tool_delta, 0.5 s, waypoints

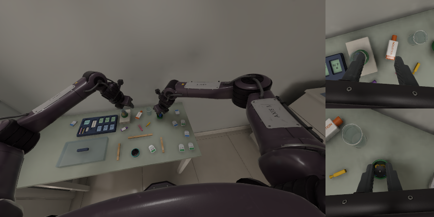R -22 599 475, -23 92 31, 80 -1 60, 21. L -224 521 459, 8 92 38, 98 0 -20, 54. Base. Head -9 50. Camera 667, 0 77 64, 100 0 0

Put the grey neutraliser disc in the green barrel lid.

R499501504500500501479 L500500500 B500500500 E496500
